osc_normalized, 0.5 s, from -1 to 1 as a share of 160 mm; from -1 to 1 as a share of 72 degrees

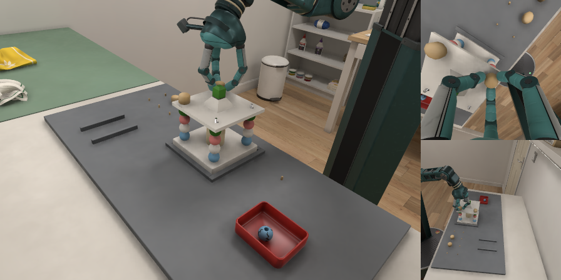R 400 183 156, 0 0 -100, -71 -70 0, 25, tips 0 -20 152, 18 10 152, -18 10 153. Base. Camera 425 835 429, -1 -83 -56, -100 -2 5

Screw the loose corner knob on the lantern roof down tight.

[0.001, -0.003, -0.003, -0.002, 0.000, 0.767, 0.68, 0.000, 0.003, 0.001, -0.001, 0.000, 0.002, 0.010, -0.008, 0.001, 0.000, 0.000, 0.000]
